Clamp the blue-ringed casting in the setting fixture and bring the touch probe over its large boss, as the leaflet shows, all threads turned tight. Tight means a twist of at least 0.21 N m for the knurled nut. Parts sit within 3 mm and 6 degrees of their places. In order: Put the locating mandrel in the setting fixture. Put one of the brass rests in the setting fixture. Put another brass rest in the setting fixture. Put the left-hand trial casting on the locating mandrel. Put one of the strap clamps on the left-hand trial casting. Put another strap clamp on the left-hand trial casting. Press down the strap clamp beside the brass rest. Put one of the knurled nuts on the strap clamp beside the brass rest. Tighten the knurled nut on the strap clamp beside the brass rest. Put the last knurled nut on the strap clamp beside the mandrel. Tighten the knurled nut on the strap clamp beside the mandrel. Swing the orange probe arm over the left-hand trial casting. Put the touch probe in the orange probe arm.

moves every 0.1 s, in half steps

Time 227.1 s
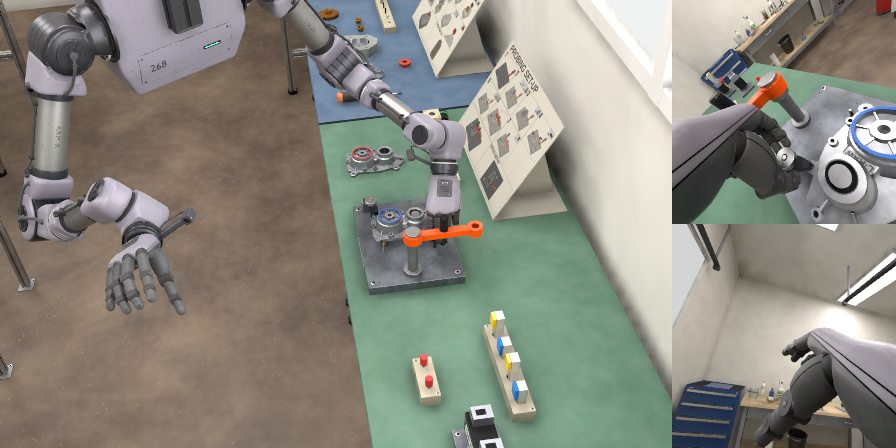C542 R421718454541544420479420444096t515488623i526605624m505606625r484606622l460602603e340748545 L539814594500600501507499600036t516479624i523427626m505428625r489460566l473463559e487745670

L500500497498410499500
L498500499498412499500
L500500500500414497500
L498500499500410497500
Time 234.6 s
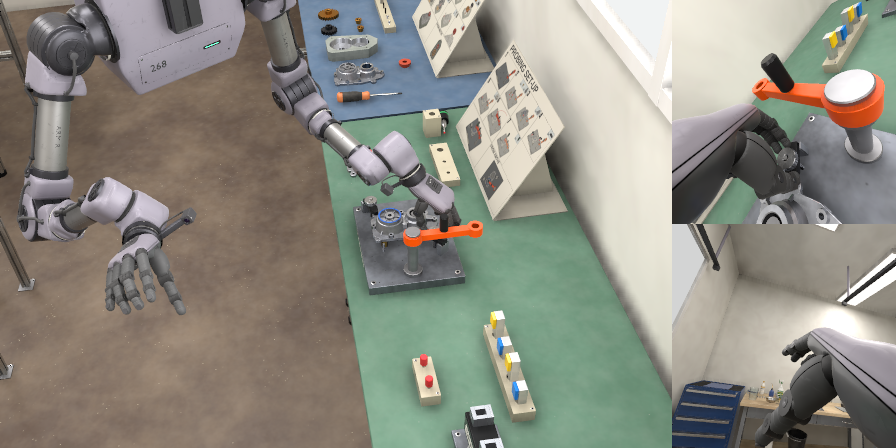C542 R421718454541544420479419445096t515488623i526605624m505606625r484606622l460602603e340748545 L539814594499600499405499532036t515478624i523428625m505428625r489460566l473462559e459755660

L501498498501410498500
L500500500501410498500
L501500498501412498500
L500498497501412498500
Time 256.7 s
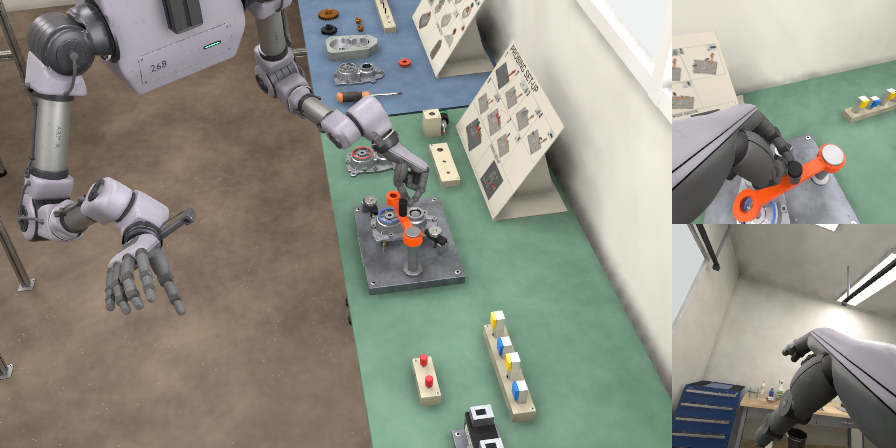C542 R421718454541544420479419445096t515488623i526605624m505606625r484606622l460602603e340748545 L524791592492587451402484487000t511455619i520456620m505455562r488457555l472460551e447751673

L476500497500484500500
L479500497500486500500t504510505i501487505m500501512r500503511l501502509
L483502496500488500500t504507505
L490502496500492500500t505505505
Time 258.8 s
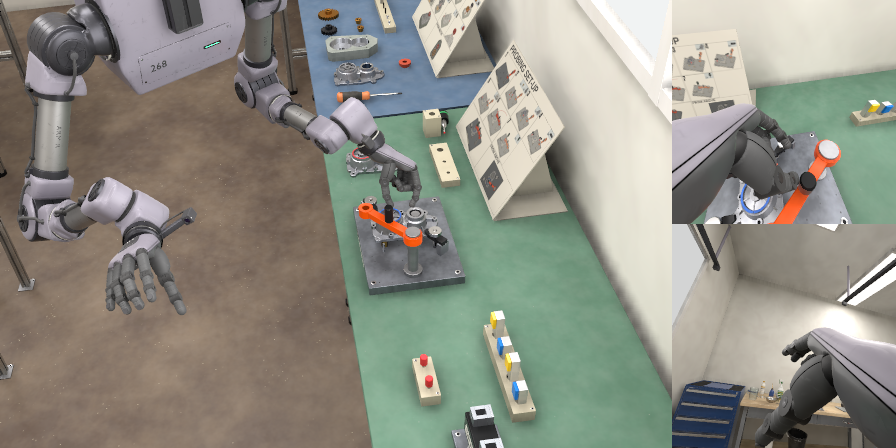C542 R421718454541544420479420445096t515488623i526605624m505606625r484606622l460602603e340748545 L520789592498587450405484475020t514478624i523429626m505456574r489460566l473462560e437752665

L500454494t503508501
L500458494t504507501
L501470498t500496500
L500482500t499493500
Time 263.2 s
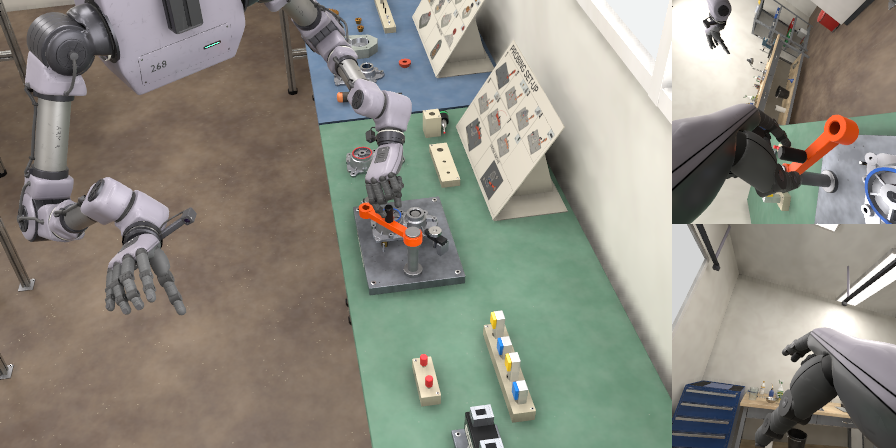C542 R421718454541544420479419445096t515488623i526605624m505606625r484606622l460602603e340748545 L514790588530586460558517579021t516478625i523428626m505456574r489460566l473462560e477735695

hold
hold
L500500500t500497500
Lt500494500
hold
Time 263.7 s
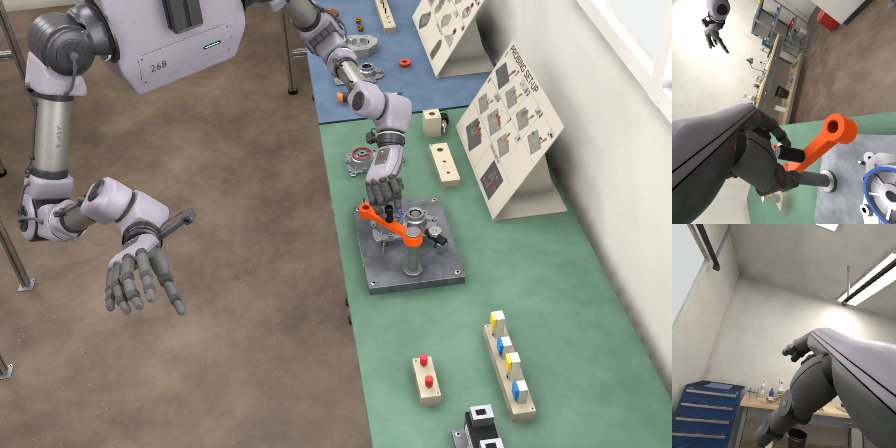C542 R421718454541544420479420445096t515488623i526605624m505606625r484606622l460602603e340748545 L514790588530587460558517580018t516476625i523428626m505456574r489460566l473462560e477735694

Lt500494500
Lt500494500
hold
Lt499494500
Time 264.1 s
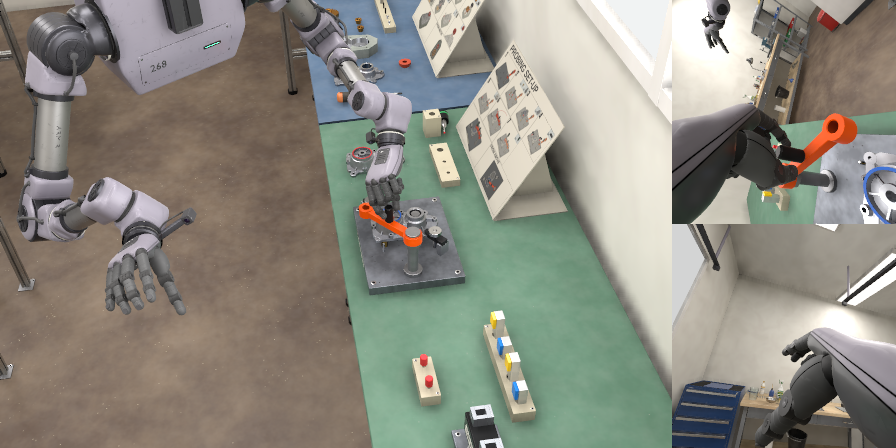C542 R421718454541544420479420445096t515488623i526605624m505606625r484606622l460602603e340748545 L514790588530587460558517580011t516469625i523428626m505456574r489460566l473462560e477735694

Lt499495500
Lt500494500
Lt500494500
Lt500494500
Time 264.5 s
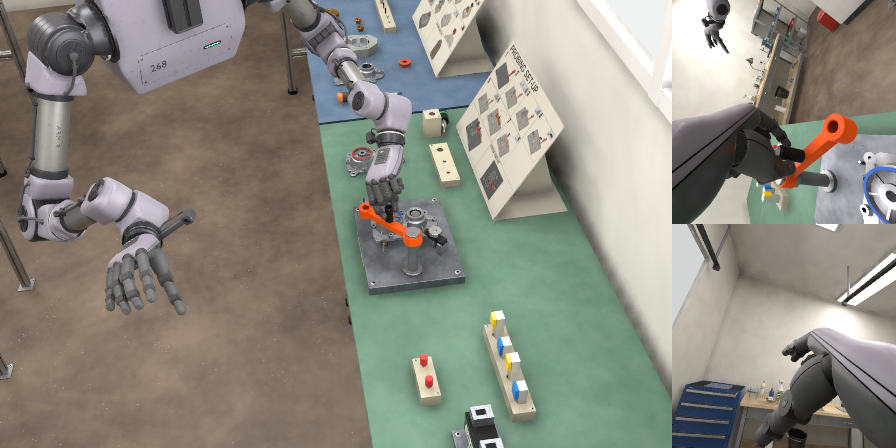C542 R421718454541544420479419445096t515488623i526605624m505606625r484606622l460602603e340748545 L514790588530587460558517580005t515462625i523428626m505456574r489460566l473462560e477735694

Lt500497499i500503499
Lt501491497i499510498m500500499r500500499l500500499
Lt502482492i498521494m500500497r500500497l500500497
Lt504473486i498529489
Lt504474487m500500497r500500497
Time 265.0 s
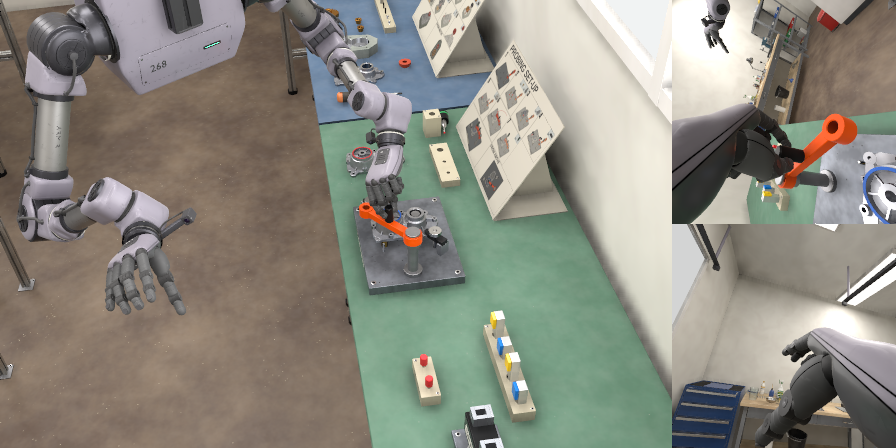C542 R421718454541544420479420445096t515488623i526605624m505606625r484606622l460602603e340748545 L514790588530587460558517580000t514458624i522431625m505456571r489460563l473462557e477735694

Lt505474487m500500497r500500497l500500498
Lm500500497l500500498
Li498527490m500500497r500500497l500500498
L500498500500500500500m500500497r500499497l500500498
hold
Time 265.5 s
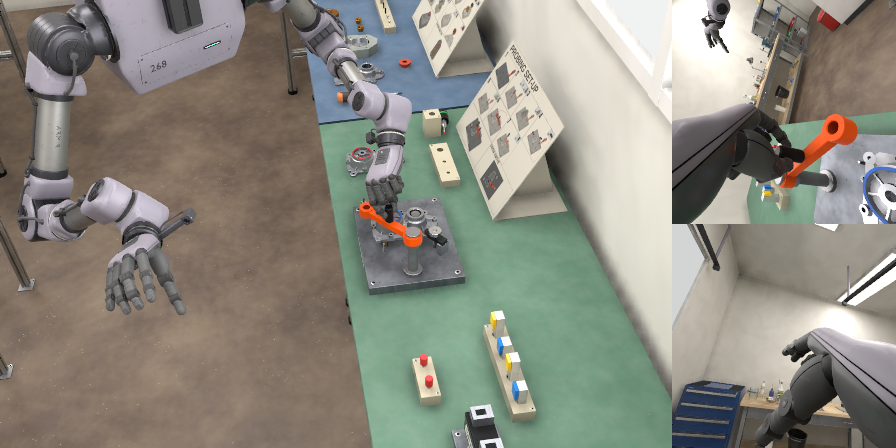C542 R421718454541544420479420445096t515488623i526605624m505606625r484606622l460602603e340748545 L514790588530587460558517580000t514458624i522431625m505456567r489460559l473462554e477735694

Lm500500497r500499498l500499498
L503498503500506500500
L506498505500510500500m500500497r500499498l500499498
L509500505500512500500
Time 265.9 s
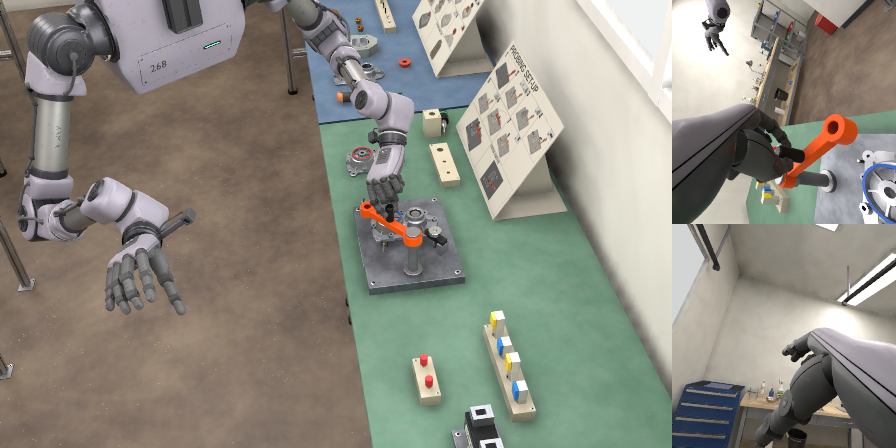C542 R421718454541544420479420445096t515488623i526605624m505606625r484606622l460602603e340748545 L514790588529587459561517578000t514458624i522431625m505456564r488459557l473461552e480734695

L507500504500514500500
L509498505500514500500m500499499r500499499l500499499
L509498505500512500500
L507500504500512500500
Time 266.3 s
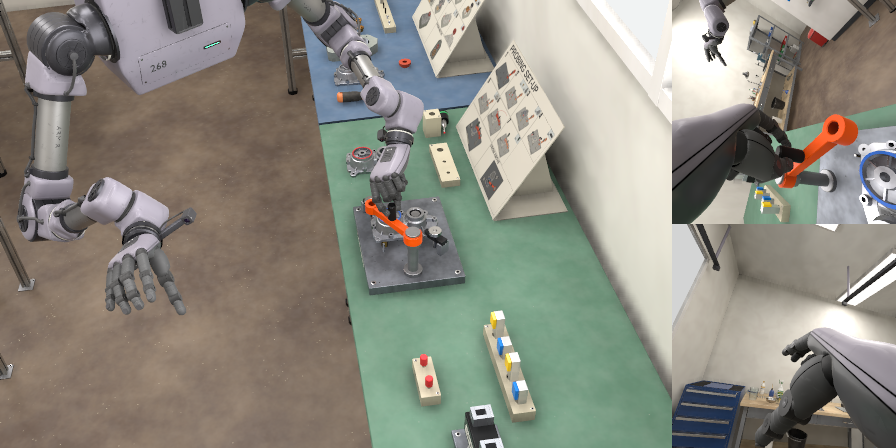C542 R421718454541544420479420445096t515488623i526605624m505606625r484606622l460602603e340748545 L516790589525586456568517572000t514458624i522431625m505455562r488457556l472460551e486731695

L507498504500514500500
L509498505501514498500
L507498504500512500500
L507500504500512500500
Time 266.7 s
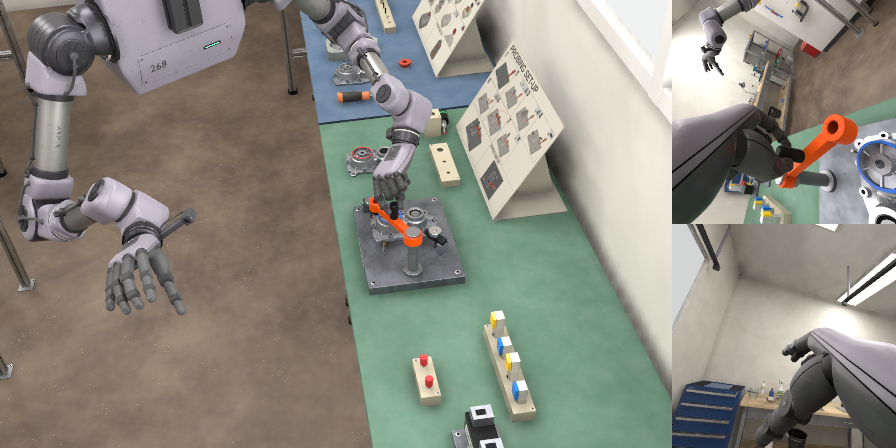C542 R421718454541544420479419445096t515488623i526605624m505606625r484606622l460602603e340748545 L517790590520586454574517565000t514458624i522431625m505455562r488457555l472460551e491728694

L510498504500512500500
L509498502502512501500
L507498504500512500500
L504498501500508500500
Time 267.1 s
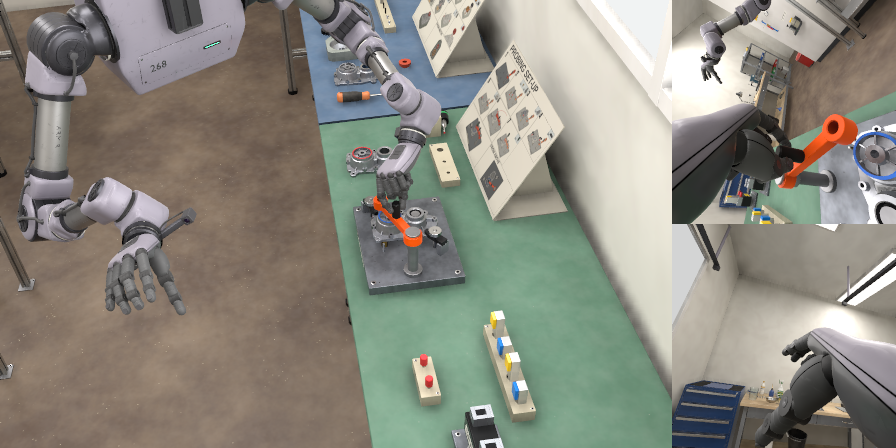C542 R421718454541544420479419445096t515488623i526605624m505606625r484606622l460602603e340748545 L519790591516586452580517558000t514458624i522431625m505455562r488457555l472460551e494728693

hold
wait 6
Lt503486495i499514496
Lt500499500i500500501
Lt500501500i500499500
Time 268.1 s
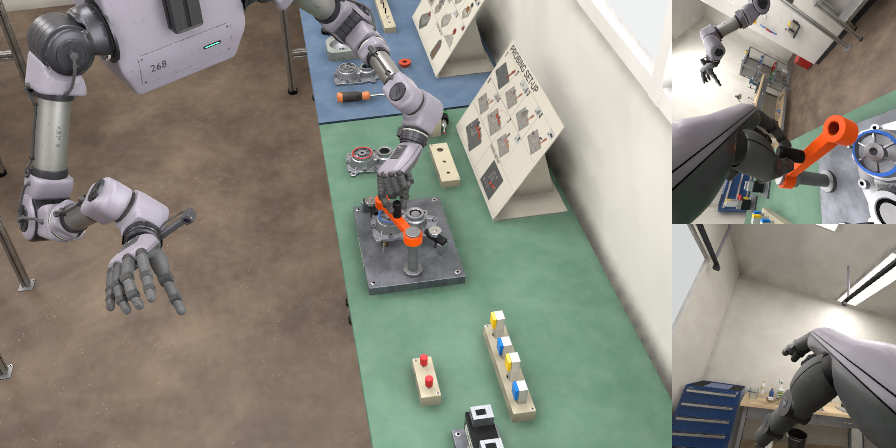C542 R421718454541544420479420445096t515488623i526605624m505606625r484606622l460602603e340748545 L519790591515587452580517557002t514460624i522430626m505455562r488457555l472460551e494728692

L500498500
Lt500500499i500500499
Lt500500499i500499500
Lt500504500i500495500m500500501r500500501
Lt501513500i501491500m500501505r500502505l500501504
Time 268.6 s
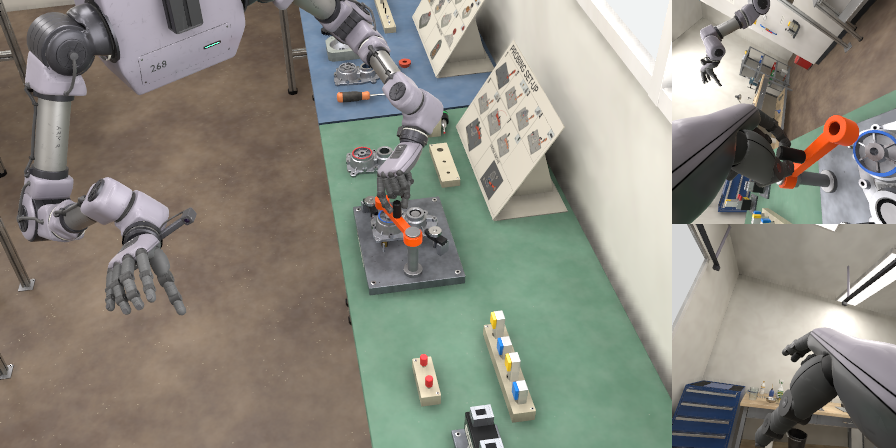C542 R421718454541544420479420445096t515488623i526605624m505606625r484606622l460602603e340748545 L519790591515587452580517557007t514463624i523427625m505455563r488457556l472460551e495727692

Lt501516500i500493500m500502507r500503506l501502505
Li500498500m500502508r500502507l501502506
Lm500500506r500501506l500501505
Li500503500m500499505r500500504
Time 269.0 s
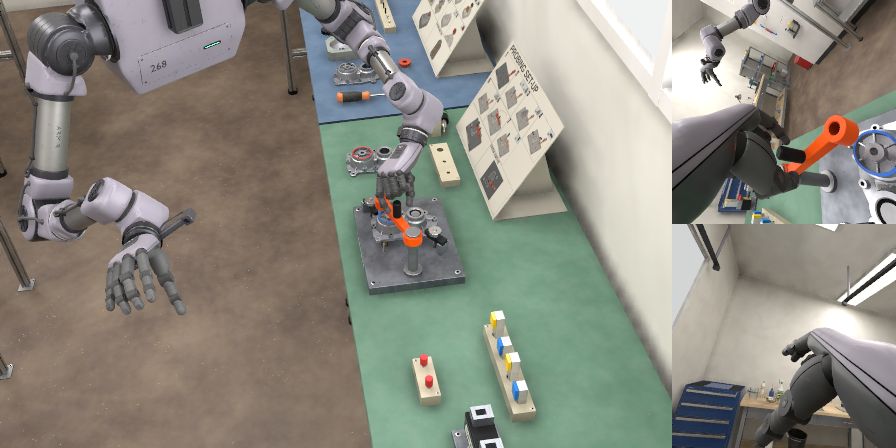C542 R421718454541544420479420445096t515488623i526605624m505606625r484606622l460602603e340748545 L519790591515587452580517557023t515478624i523423625m505457572r489460564l473463558e495727692

Ll500500502
Li500503500
Li500503500r500500501
Li500503500
Li500503500
Li500503500
Li500502500
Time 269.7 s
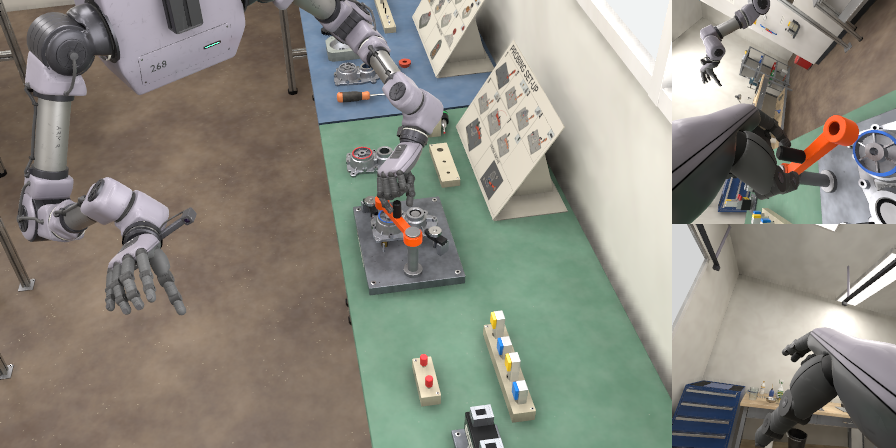C542 R421718454541544420479420445096t515488623i526605624m505606625r484606622l460602603e340748545 L519790591515587452580517557020t515478624i523429625m505456574r489460566l473463559e495727692

hold
L499492502
L498478506
L499466510
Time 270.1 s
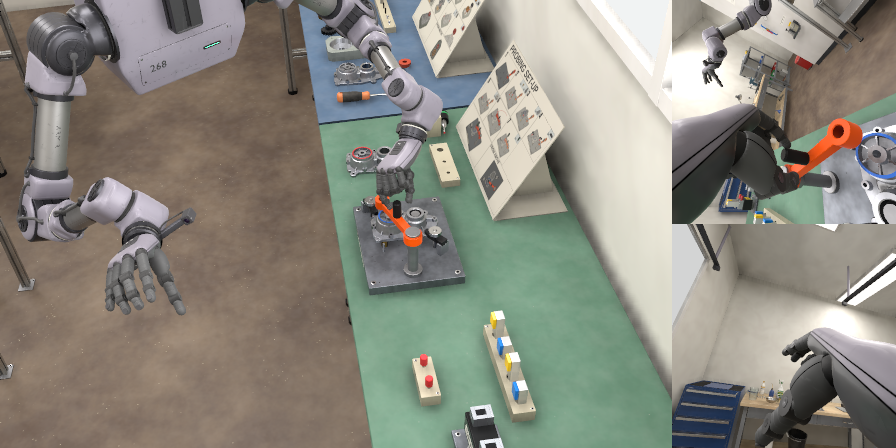C542 R421718454541544420479420445096t515488623i526605624m505606625r484606622l460602603e340748545 L519787591515587452580517557020t515478624i523429625m505456574r489460566l473463559e496725694

L498456511
L496458510
L498472509
L499484504
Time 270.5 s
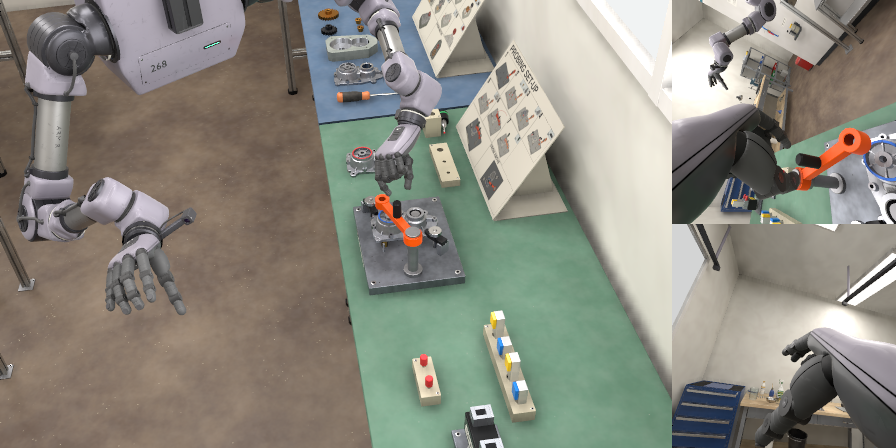C542 R421718454541544420479420445096t515488623i526605624m505606625r484606622l460602603e340748545 L518779593516587453580517557020t515478624i523429625m505456574r489460566l473463559e505711698

hold
hold
hold
L500500500
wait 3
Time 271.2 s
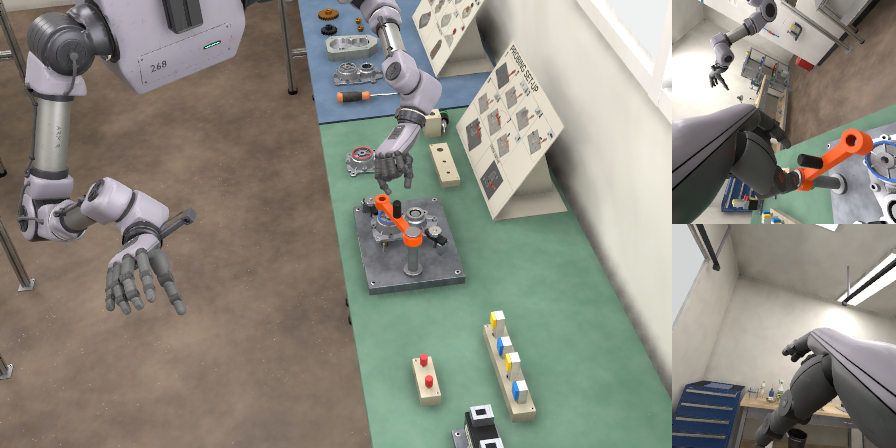C542 R421718454541544420479420445096t515488623i526605624m505606625r484606622l460602603e340748545 L518779593515587452580517557020t515478624i523429625m505456574r489460566l473463559e506709698

L491502498500490500500
L485502495501480498500
L483502496500480500500
L488500495498486499500
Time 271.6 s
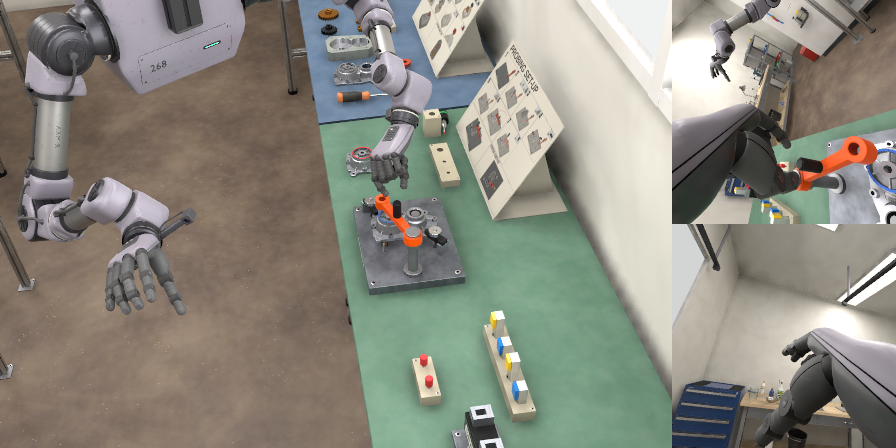C542 R421718454541544420479420445096t515488623i526605624m505606625r484606622l460602603e340748545 L516779593520587455574517565020t515478624i523429625m505456574r489460566l473463559e503711700

L496500499498492499500
hold
hold
hold
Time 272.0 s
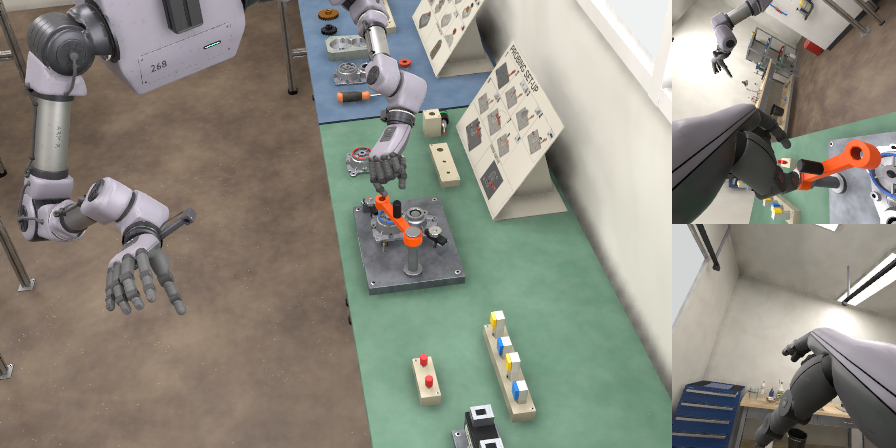C542 R421718454541544420479420445096t515488623i526605624m505606625r484606622l460602603e340748545 L515779593522586455572517568020t515478624i523429625m505456574r489460566l473463559e501711701

L502516494
L505534488
L502540486
L504538490
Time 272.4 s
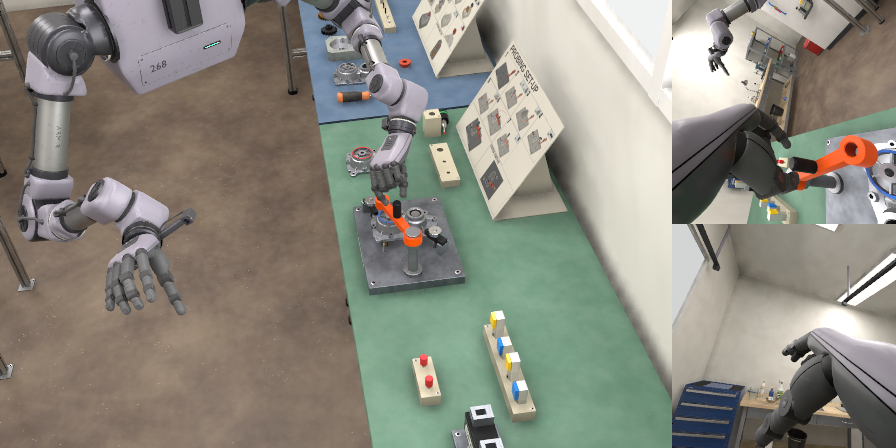C542 R421718454541544420479419445096t515488623i526605624m505606625r484606622l460602603e340748545 L516785591522586455572517568020t515478624i523429625m505456574r489460566l473463559e494722698

L504530493
L502522494
L503512497503500500500
hold
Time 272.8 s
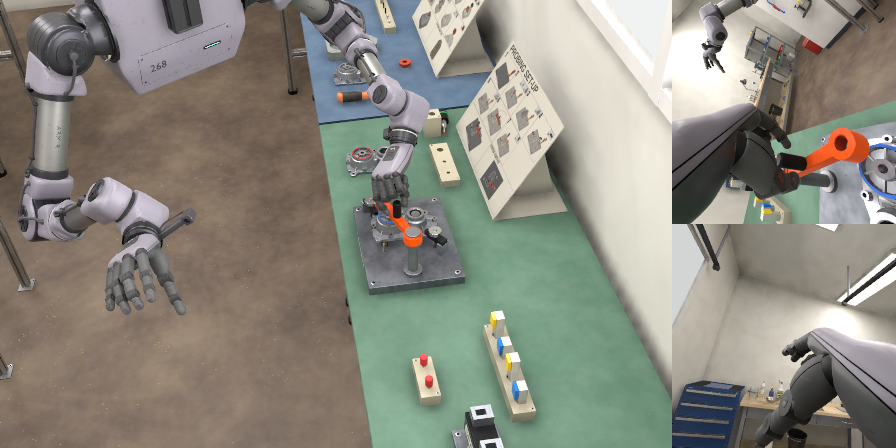C542 R421718454541544420479419445096t515488623i526605624m505606625r484606622l460602603e340748545 L517790589522587455572517568020t515478624i523429625m505456574r489460566l473463559e489729694

L500500500500500500500
L500500500
hold
Li500501500
Lt501497500i500504500
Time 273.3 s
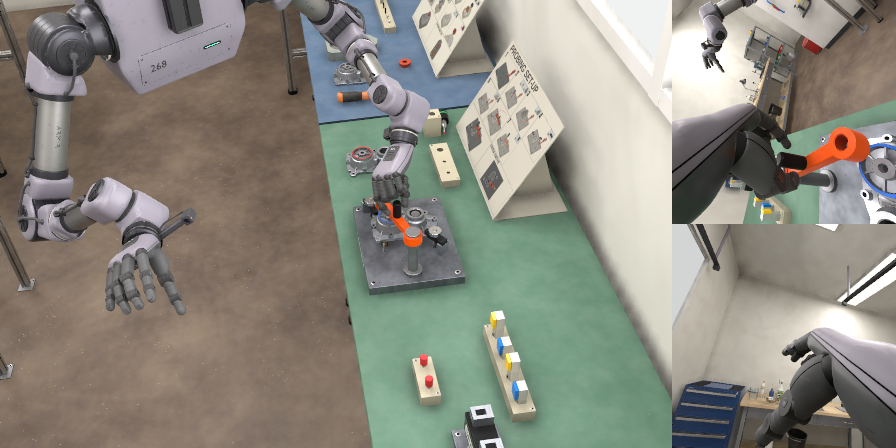C542 R421718454541544420479420445096t515488623i526605624m505606625r484606622l460602603e340748545 L517790589522587455572517568020t515478624i523430625m505456574r489460566l473463559e489730694

hold
Lt500496500i499504500
Li500504500
Lt500497500i500504500
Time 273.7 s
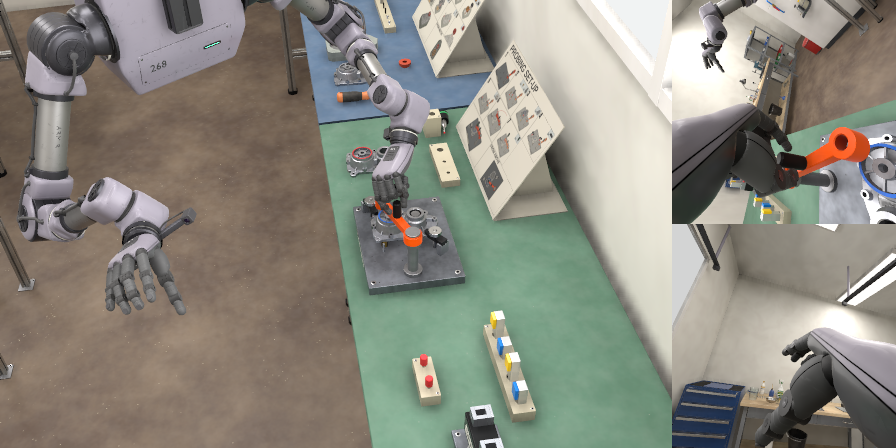C542 R421718454541544420479420445096t515488623i526605624m505606625r484606622l460602603e340748545 L517790589522587455572517568013t515474624i522435625m505456574r489460566l473463559e489730694

Li499505500
Lt500497500i499505500
Lt500497500i500505500
Lt500497500i500505500
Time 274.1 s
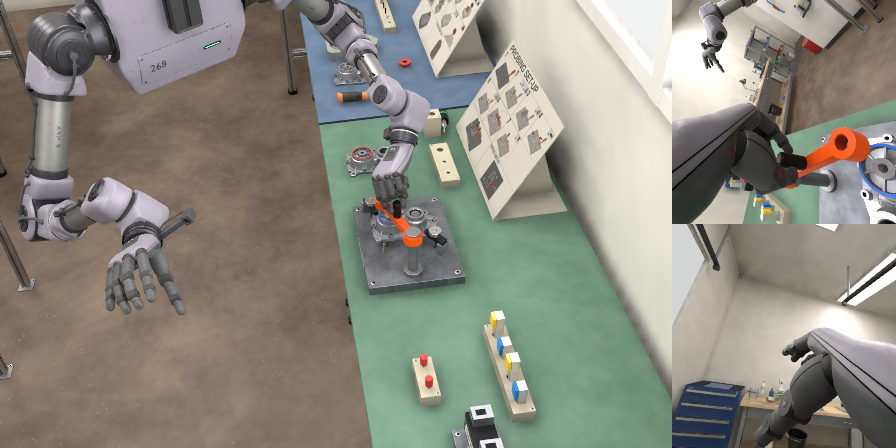C542 R421718454541544420479420445096t515488623i526605624m505606625r484606622l460602603e340748545 L517790589522587455572517568008t515472624i522440626m505456574r489460566l473463559e489730694

Li500505498
Lt501486496i499515494m500500498r500500498l500500498
Lt502476491i498523488m500500497r500500497
Lt503473490i498525487m500500497l500500497
Lt504473490i498526487m500500497r500500497
Lm500500497r500500497l500500498
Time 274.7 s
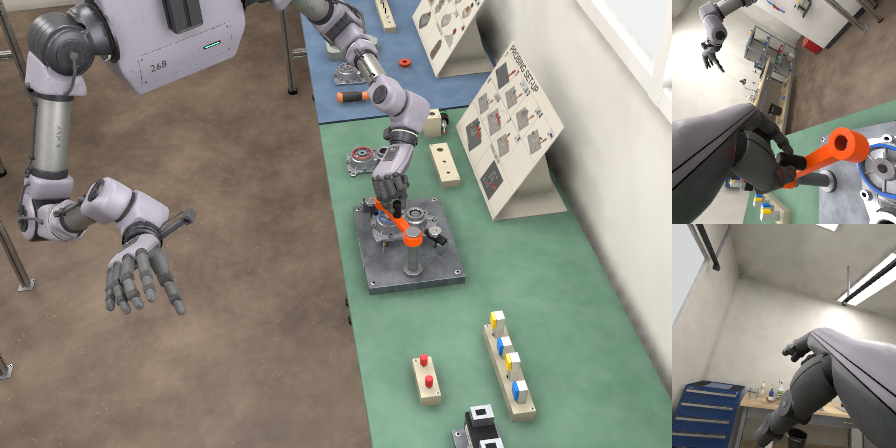C542 R421718454541544420479420445096t515488623i526605624m505606625r484606622l460602603e340748545 L517790589522587455572517568005t514470624i521442625m505456570r489460562l473463556e489730694

Lm500500497l500500498
Lm500500497r500500497l500500498
hold
Lm500500497r500499497l500499498
L504498501500506500500
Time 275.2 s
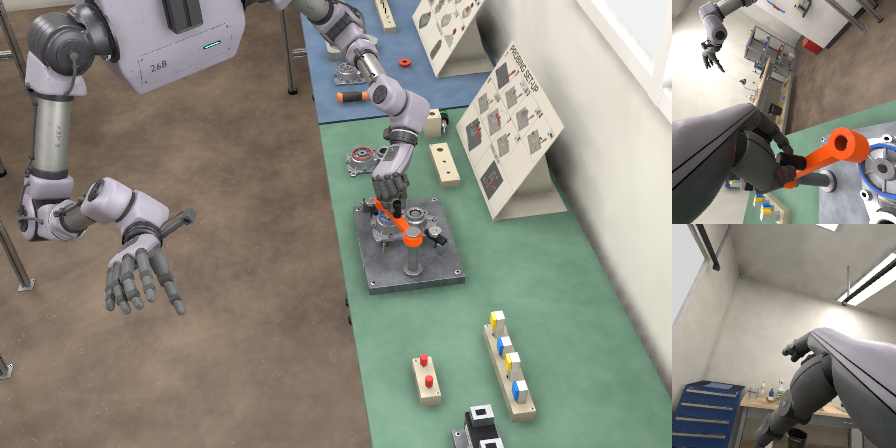C542 R421718454541544420479420445096t515488623i526605624m505606625r484606622l460602603e340748545 L517790589522587455572517567005t514470624i521442625m505456566r488459558l473462553e489730694

L506498502500510500500m500500497r500499498l500499498
L510500504500512500500
L509500502500514500500
L509498502500514500500t505474490m500499499r500499499l500499499
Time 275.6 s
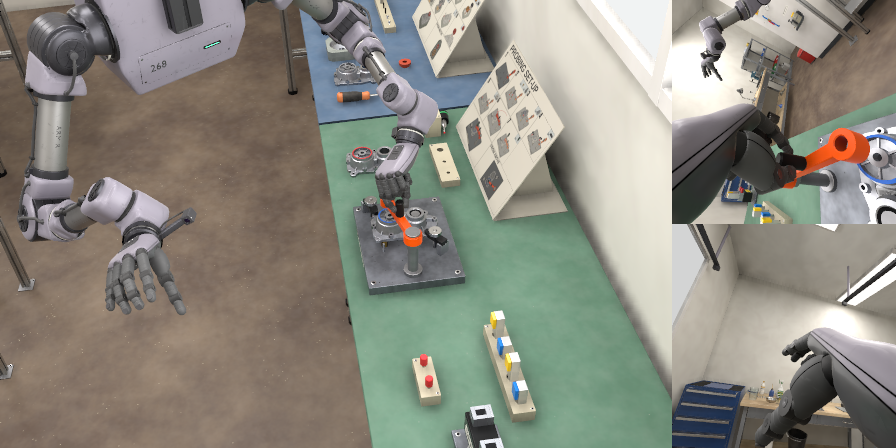C542 R421718454541544420479420445096t515488623i526605624m505606625r484606622l460602603e340748545 L518790590518587453578517560005t514470624i521443625m505456564r488459557l473461552e492728693

L506498502500512500500
hold
L503498500
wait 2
Lt504480493i499520491r500499500l500499500
Lt501493498i499507497r500499500
Lt500501500i500499500r500501500l500501500
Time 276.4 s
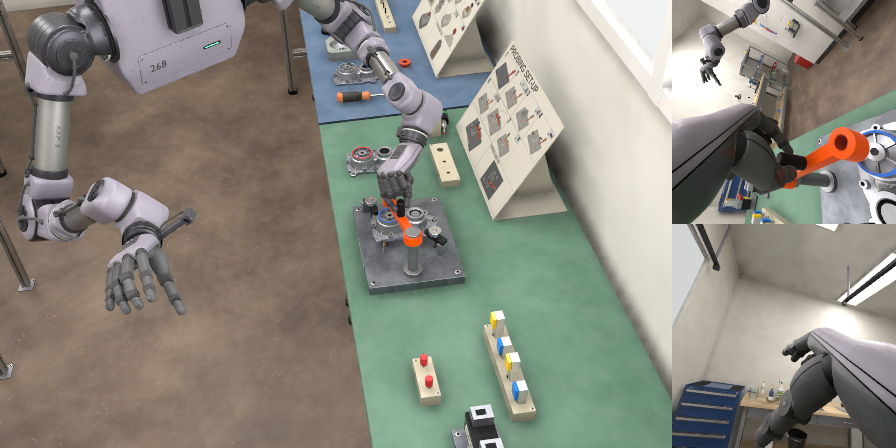C542 R421718454541544420479420445096t515488623i526605624m505606625r484606622l460602603e340748545 L519790590516587452580517557006t514470624i521442625m505455563r488457556l472460551e494728692

Lr500501500l500501500
L500500500t500501500
Li500500499
Lt500503500i500498500
Lt500507500i501492500m500501503r500501503l500501502
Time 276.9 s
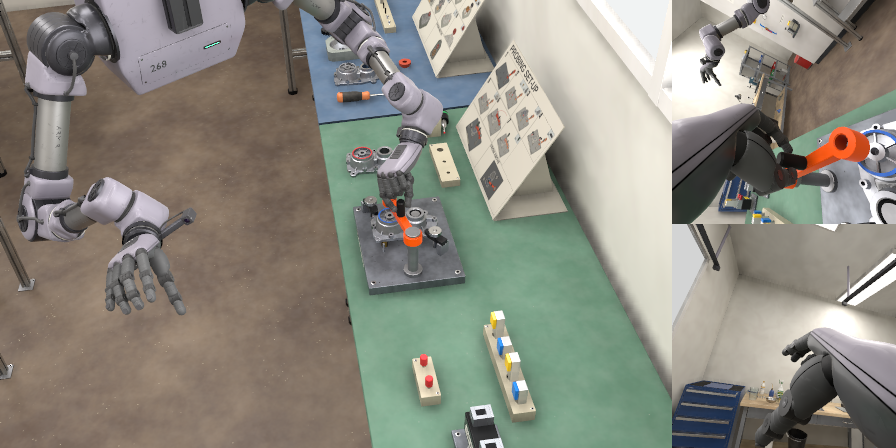C542 R421718454541544420479419445096t515488623i526605624m505606625r484606622l460602603e340748545 L519790590516587452580517557011t514473624i522438625m505455563r488458556l472461551e494728692

Lt501508500i501489500m500500506r500501505l500501504
Lt501504500i501492500m500500506r500502506l500501505
Lm500500506r500501506l500501505
Lm500501505r500500505l500501504
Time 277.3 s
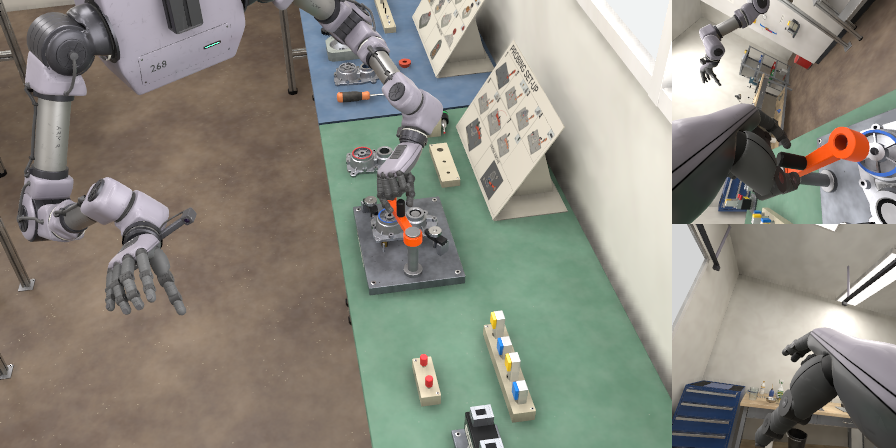C542 R421718454541544420479420445096t515488623i526605624m505606625r484606622l460602603e340748545 L519790590516587452580517557021t515479624i523429625m505456570r489460563l473462557e494728692

L500498500m500501504l500500503
L499486504
L498472509r500500501l500500501
L498460511m500500501
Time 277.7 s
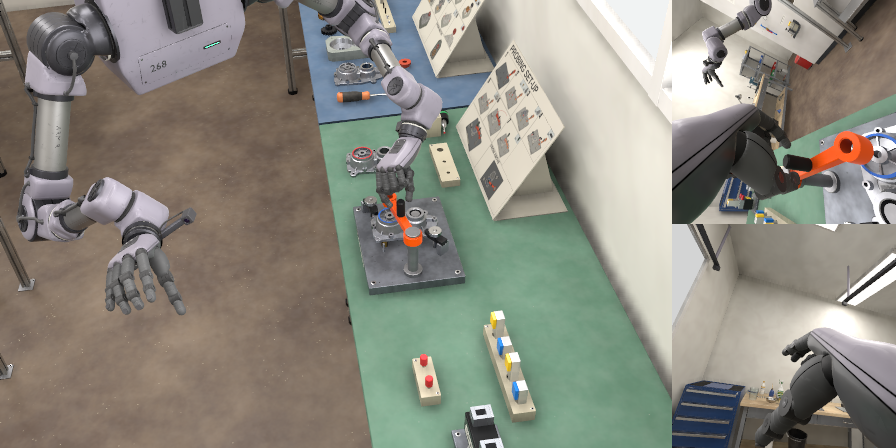C542 R421718454541544420479420445096t515488623i526605624m505606625r484606622l460602603e340748545 L519786592516587453580517557020t515478624i523429625m505457573r489460566l473462559e497724694

L496456510
L496462507
L498476506
L497488503
